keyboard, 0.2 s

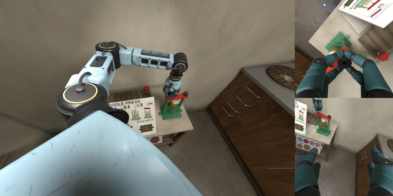R 523 301 -58, -11 58 81, 89 -31 34, 112, tips 19 -66 131, 19 66 131, -19 66 131, -19 -66 131. L 140 484 378, 0 100 0, -83 0 56, 0, tips 19 8 131, 19 -7 132, -19 -7 131, -19 11 131. Base. Head 49 54. Camera 754, 0 81 58, 100 0 0

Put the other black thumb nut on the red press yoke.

L> a1 f6
